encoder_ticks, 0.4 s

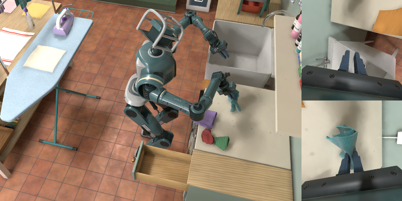R joints 94 24 -91 101 -124 82 -10, 557 -47 963, 62 0 -78, 78 0 62, 10. L joints 94 69 -78 131 64 -78 -29, 475 252 1030, 70 -3 -72, -72 2 -70, 14. Torso joints 329. Base. Camera 304 -1331 2458, -14 60 -79, 97 23 0
3117,2318,1016,3195,638,2980,1932,10,3119,2834,1161,3534,2771,1158,1718,14,329,0,0,2048

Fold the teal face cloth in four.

3098,2340,981,3297,531,2997,2026,6,3119,2834,1161,3534,2771,1158,1718,14,329,0,0,2048
